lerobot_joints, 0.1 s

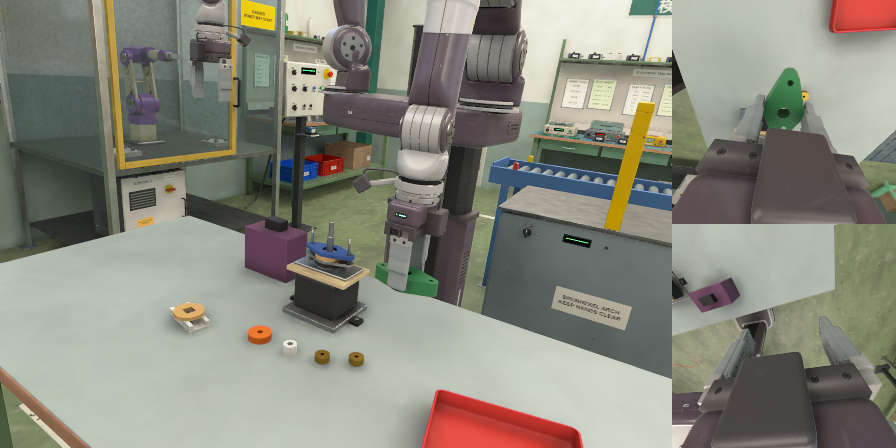R joints 36 4 27 108 -1 40 -36, 325 -383 369, 0 -1 -100, 0 -100 1, 94. L joints 10 43 31 93 2 13 83, 424 249 150, 0 -1 -100, 100 9 0, 53. Torso joints 878. Base. Camera 1004 557 438, -75 -59 -31, -63 77 7
{"right_j1.pos": 36.2, "right_j2.pos": 4.3, "right_j3.pos": 26.8, "right_j4.pos": 108.5, "right_j5.pos": -0.5, "right_j6.pos": 40.1, "right_j7.pos": -35.8, "right_grip.pos": 100, "left_j1.pos": 9.8, "left_j2.pos": 42.5, "left_j3.pos": 31.3, "left_j4.pos": 92.6, "left_j5.pos": 2.2, "left_j6.pos": 13.5, "left_j7.pos": 83.3, "left_grip.pos": 56, "t1.pos": 877.7, "forward.pos": 0.0, "left.pos": 0.0, "turn_left.pos": 0.0}

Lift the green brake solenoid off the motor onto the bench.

{"right_j1.pos": 36.3, "right_j2.pos": 4.4, "right_j3.pos": 26.8, "right_j4.pos": 108.5, "right_j5.pos": -0.6, "right_j6.pos": 40.0, "right_j7.pos": -35.8, "right_grip.pos": 100, "left_j1.pos": 13.7, "left_j2.pos": 50.6, "left_j3.pos": 31.4, "left_j4.pos": 86.0, "left_j5.pos": 1.3, "left_j6.pos": 11.6, "left_j7.pos": 80.3, "left_grip.pos": 47, "t1.pos": 877.8, "forward.pos": 0.1, "left.pos": 0.1, "turn_left.pos": 0.0}
